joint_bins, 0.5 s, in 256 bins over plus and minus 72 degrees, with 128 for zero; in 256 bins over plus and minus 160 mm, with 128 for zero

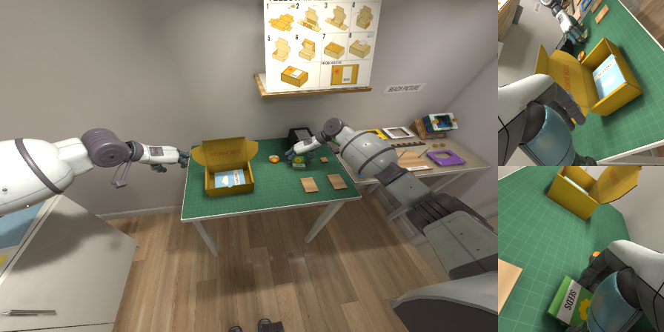R joints 53 47 -35 76 87 -71 -72, 731 -369 22, 9 -3 -100, 23 97 0, 62, tips 21 16 153, 30 98 155, 6 98 155. L joints 91 67 -89 117 71 -36 -29, 656 230 172, 41 10 -91, -26 96 -1, 54, tips 21 -21 153, 30 -95 155, 6 -95 155. Torso joints 517. Base. Head -9 49. Camera 166 -12 687, 65 -10 -75, -15 -99 0

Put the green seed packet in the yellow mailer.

129 131 125 150 126 127 144 101 128 128 128 128 128 128 128 128 128 128 128 128 128 128 128 128 115 128 128 128 128 128 128 128 128 128 127 128 128 128 128 128
